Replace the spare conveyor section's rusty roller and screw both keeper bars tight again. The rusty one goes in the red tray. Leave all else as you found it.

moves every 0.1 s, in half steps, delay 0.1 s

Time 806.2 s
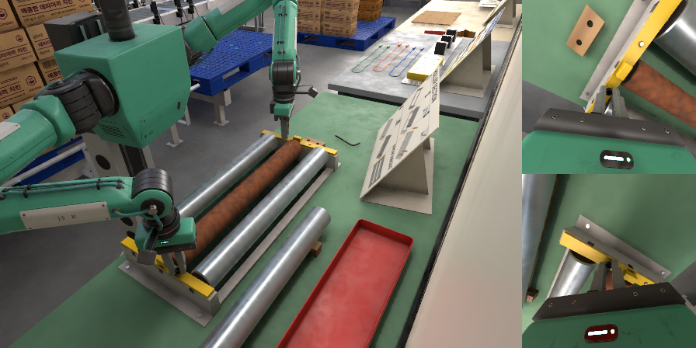C536 R444645372500600501403500478012e353581357 L511645509500600500488500401012e513540588

R499496496498378501500 L499500503500378500500e506512504
R499496498497378499500 L499500503500376500500
R499496498497386499500 L499500503500384500500
R499496498497426499500 L499500503500428500500e497492492
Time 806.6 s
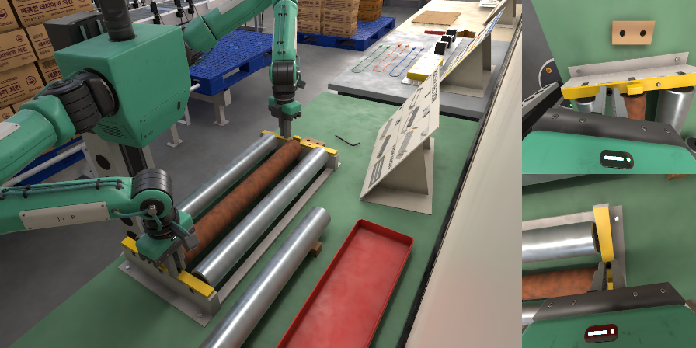C536 R443645372500600501455501411012e352581357 L511645509500600500569500428012e513539587

L499500503500472500500
hold
hold
R500496500500500500515 L499500503500500500515
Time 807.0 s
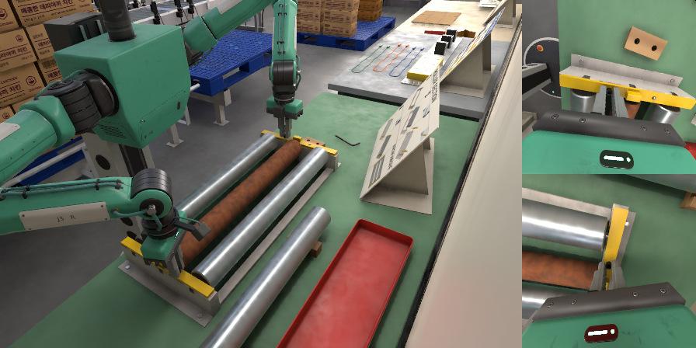C536 R443645372500600500477500403012e352581357 L511645509500600500584500445012e512538586

R500496500500500500508 L499500503500500500508
hold
hold
R499498503498510501500 L499498503500510500500
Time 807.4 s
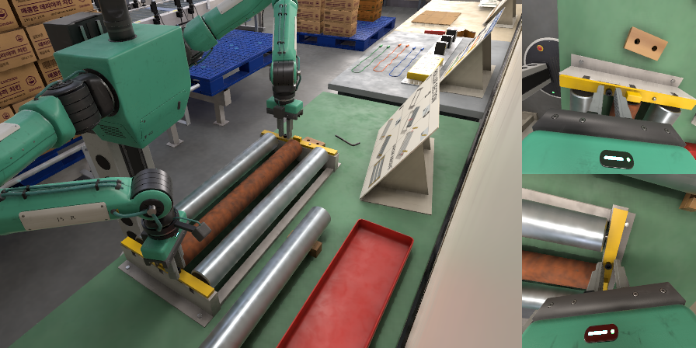C536 R443645372500600501477501403020e352581357 L511645510500600501584500445020e512538586

R499498503498550501500 L499498503500550500500
R499498503500594500500e504496501 L499498503500594500500
R499498503499618498500 L499498503500618500500
R499498503499624498500 L499498503500622500500e510526516
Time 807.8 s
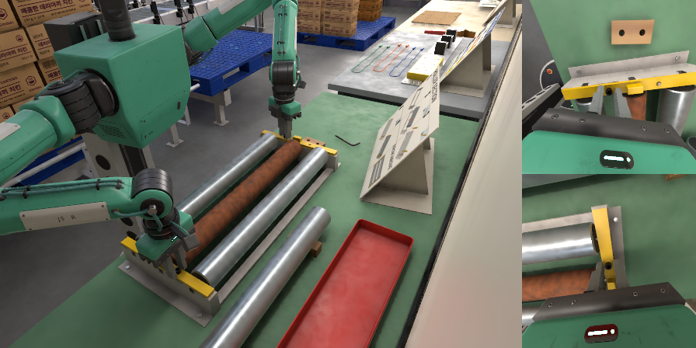C536 R443645371500600500436500423020e353581357 L511645509500600501551500414020e513540587

R499498503500622500500 L499500503500622500500
R499498503500622500500 L499500503500622500500
R501498502500622500500e506494498 L499500503500622500500e506522511
R499498503500622500500 L499498503500622500500
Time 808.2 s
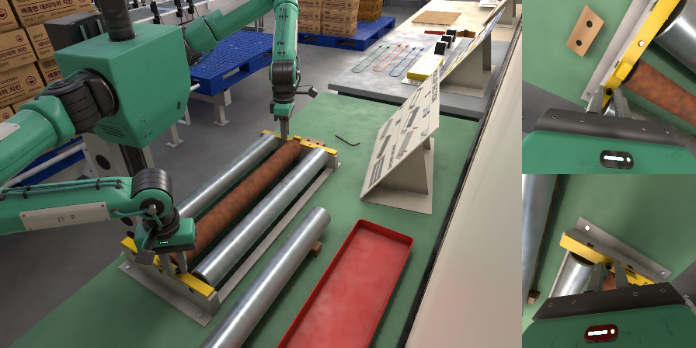C536 R443645372500600500400500502020e352581357 L511645510500600500465500406020e514544590

R499496503500624500500 L499498503500624500500
R499498503500624500500 L498498501500622500500e507520508
R498498501500622500500 L498500501500622500500
R499498503500622500500 L499500503500622500500
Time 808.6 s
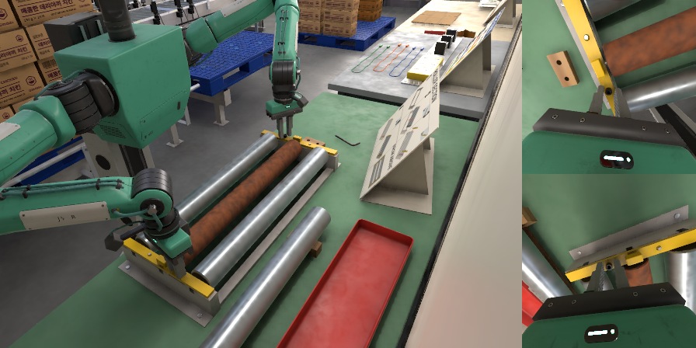C536 R443645372500600500439500579020e353581357 L511645509500600500405500468020e515548592

R499498503500622500500 L499498503500624500500e505518502
R499498503499622498500 L499498503500622500500e502504499
R499498503499624498500 L499500503500622500500e499490492
R499498503500622500500 L499498503500622500500
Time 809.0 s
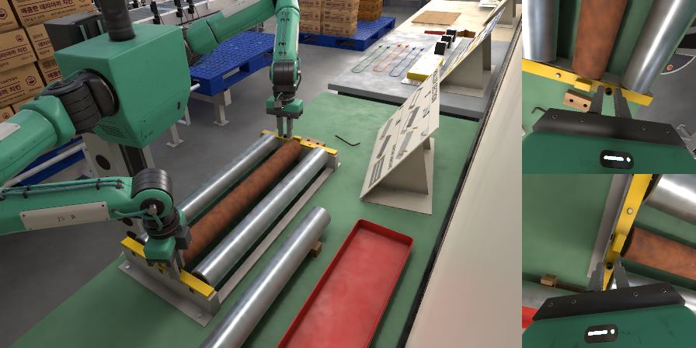C536 R443645372500600500523500597020e352581357 L511645510499600500416499554020e516550593

R499498503500622500500 L499498503500624500500
R501498502500624500500e506494498 L501498502500624500500e505516507
R499496503500624500500 L501498502499624498500e502506499
R499496503499622498500 L499500503499622498500e497488492
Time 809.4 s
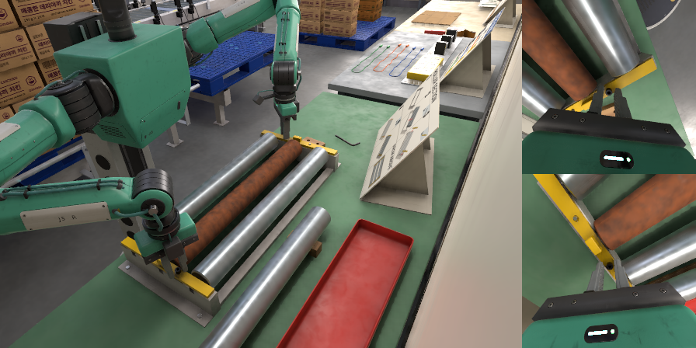C536 R444645371499600500590500543020e353581357 L511645510499600501490499599020e516550593

R499498503499622498500 L499498503500622500500
R498498501499624498500 L499498503500622500500
R499498503500624500500 L499498503500624500500
R499498503500614500480 L499500503500614500480e506516504
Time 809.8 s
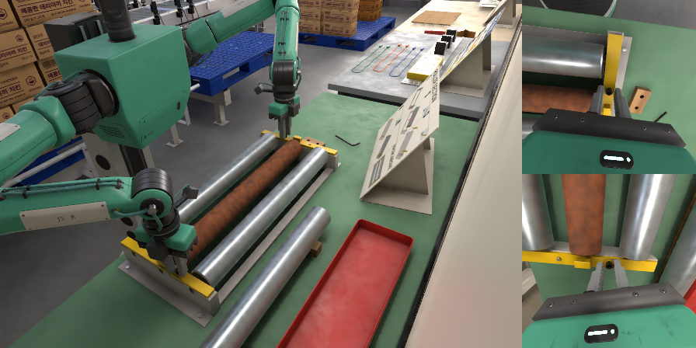C536 R443645371500600500590500457020e353581357 L511645509500600501571500571020e516549593

R501498502499574498500 L499500503500574500500
hold
R499498503500504500500
R499498503500492500500 L499500503500492500500
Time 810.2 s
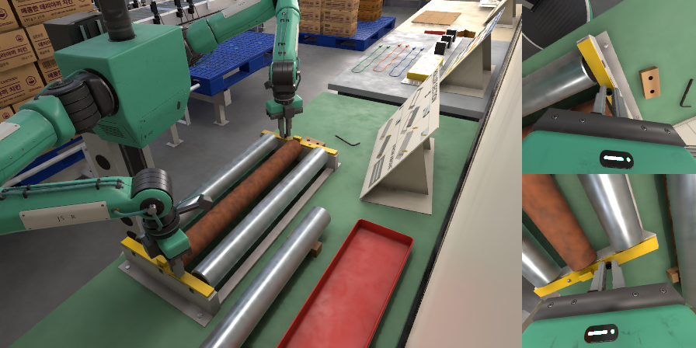C536 R443645372500600500563500422012e352581357 L511645510500600501594499534012e516551593

R499498503500450500500 L499500503500450500500
R499498503500404500500 L499500503500406500500e499494492
R499498503500382500500 L499500503500382500500
R499498503500378500500e503494501 L499500503498378501500
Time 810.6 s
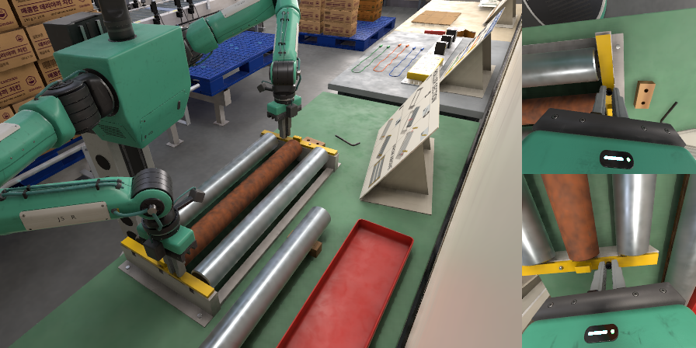C536 R444645371500600500591500458011e353581357 L511645510500600501570500571012e516550593

R499498503500376500500 L499500503500376500500
R499498503501378502500 L499500503500378500500e497488492
R497498503499378503500 L499500503500378500500
R497498503498378501500 L499500503500378500500
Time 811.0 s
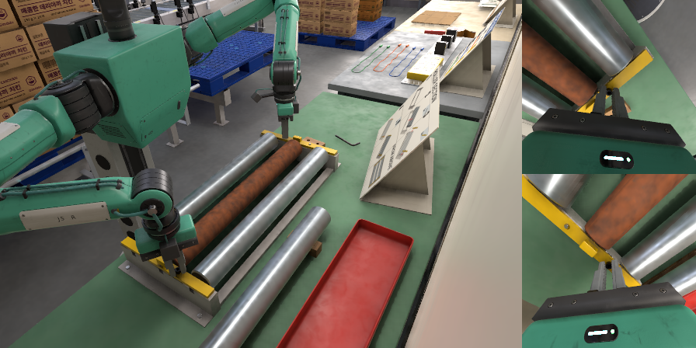C536 R444645372500600501590500544011e353581357 L511645509499600500488500599012e515547592

R496498501498376501500 L499500503500376500500e497486491
R496498501499376503500 L499500504500376500500
R496498501499378503500e504494501 L499500504500378500500
R496498501499378503500 L499500504500378500500
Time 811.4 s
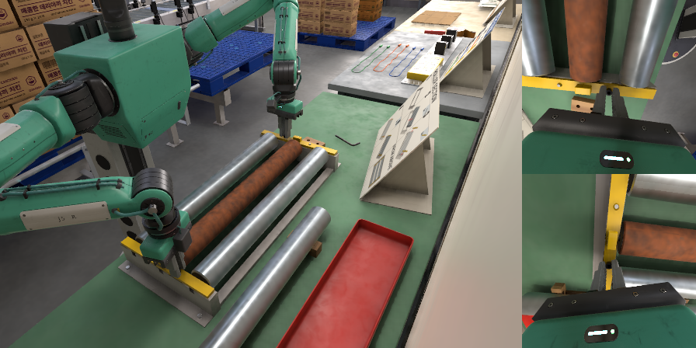C536 R444645372500600500521500598011e353581357 L511645509499600499415500553012e514543590

R496498499499378503500 L499500504500378500500
R496498499498376501500 L499500504500376500500e500496494
R496498499498378501500 L499500504502376499500e505510502
R496498499498378501500 L499500504501378502500
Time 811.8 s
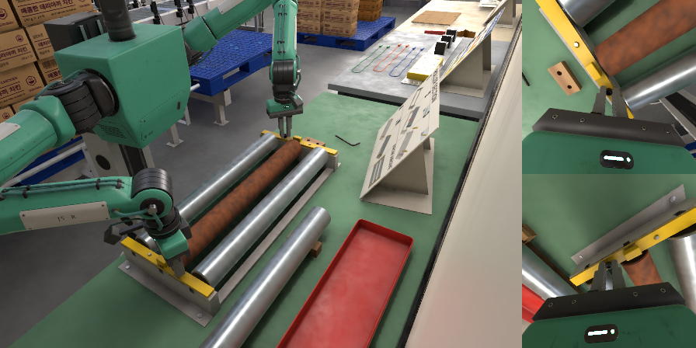C536 R444645372501600501437500578011e353581357 L511645509500600499406500467012e513539588

R496498499498378501500e506496498 L498500505501378502500e501498496
R497498499498378501500 L497500503500378500500e504508501
R497498499496378501500 L497500503500378500500
R497498499498376501500 L497500503500376500500e500498494
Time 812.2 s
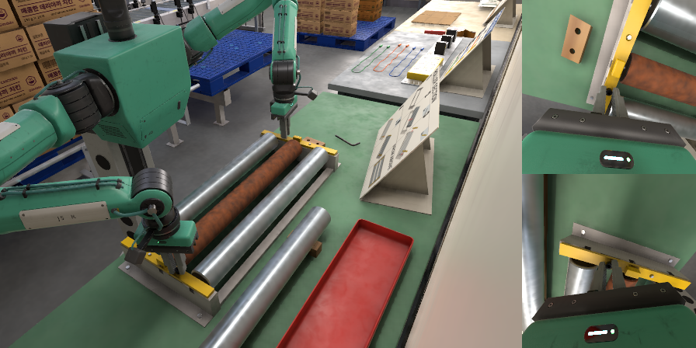C536 R444645372500600501400500501011e353581357 L511645509501600499466500406012e513540588

R497498499498376501500 L497500503501376502500e504510501
R497498499498378501500 L497500503501378502500e504506501
R499498498497378499500 L497500503500378500500
R499498498500386500500 L497500503500386500500e495484487
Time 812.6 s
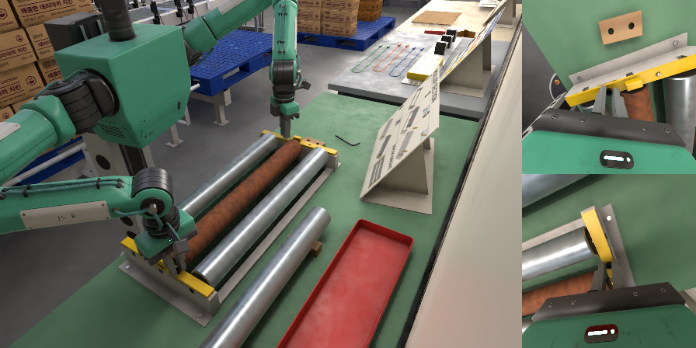C536 R443645372500600500437500422011e353581357 L511645509500600500552500415012e513540588

R499498498500426500500 L499500503500426500500
L499500503500470500500
R500498500497496499500
hold
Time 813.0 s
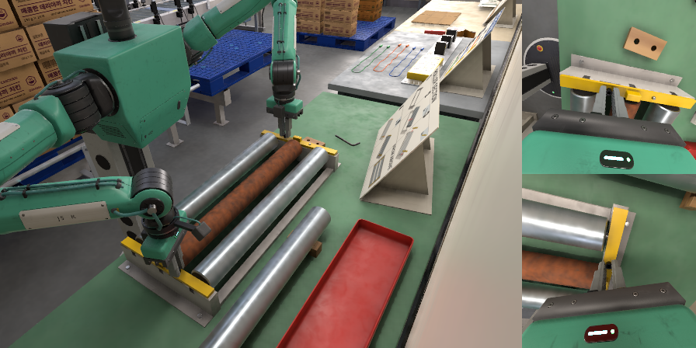C536 R443645372500600501476501403011e353581357 L511645510500600500584500445012e512537586

hold
R500498500500502500514 L499500503500500500515
R500498500500502500508 L499500503500500500508
hold
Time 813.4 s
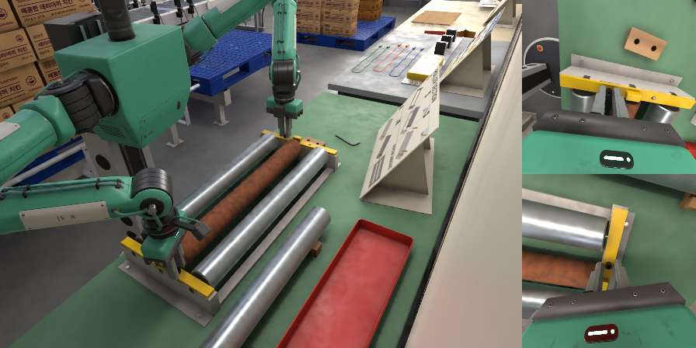C536 R443645372500600501476500403025e353581357 L511645510500600500584500445024e512537586

hold
R499496503499508498500 L499498503500510500500
R499496503499550498500 L499498503500550500500
R499498503500594500500 L499498503500594500500e509524514
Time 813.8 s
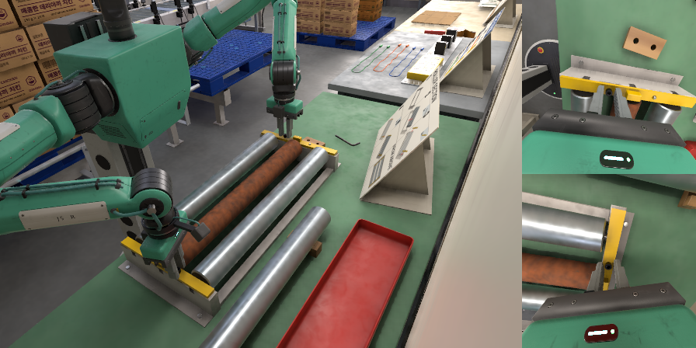C536 R444645371501600500471500404019e352581357 L511645510500600501580500440020e512537586

R499498503500618500500 L498498501500618500500
R499498503500622500500e506496500 L499498503500622500500
R499498503500622500500 L499498503500622500500e509526514
R499498503500622500500e506496500 L499500503500622500500
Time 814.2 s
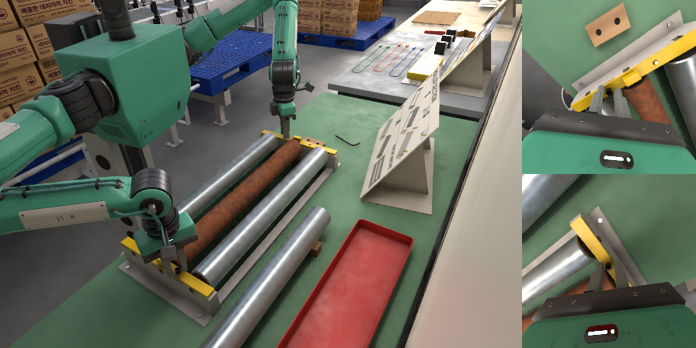C536 R443645371500600500409500459019e352581357 L511645510500600500509500400020e514541589

R499498503500622500500 L499500503500624500500
R501496502500622500500 L498498501500624500500
R499498503500622500500 L498500501500622500500e505522509
R499498503500624500500e504498501 L499500503500622500500
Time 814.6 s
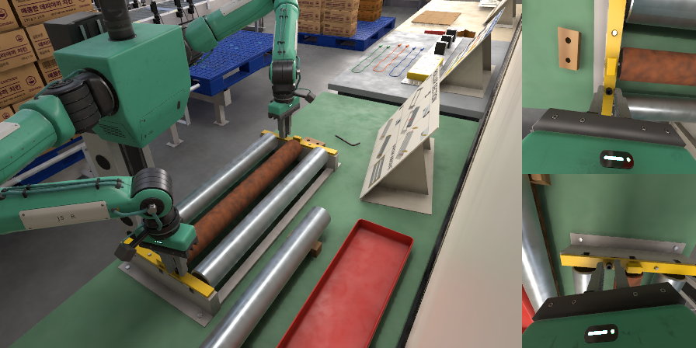C536 R444645371500600500410500545019e352581357 L510645509500600500428500431020e515545591

R499498503500624500500 L499498503500622500500
R499496503500624500500 L499498503500624500500e506516504
R499498503500622500500 L499500503500622500500
R499498503500622500500 L499498503500622500500
